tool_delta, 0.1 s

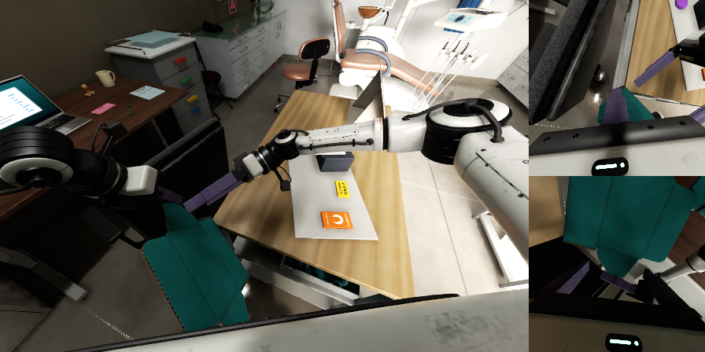R -153 372 229, -83 31 -47, 4 -80 -60, 128. L -230 392 250, 21 92 34, 98 -21 -5, 0. Base. Head -7 50. Camera 1332, 0 76 65, 100 0 0

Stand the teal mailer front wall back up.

R498499505499499500500 L499501500500500500500 B500500500
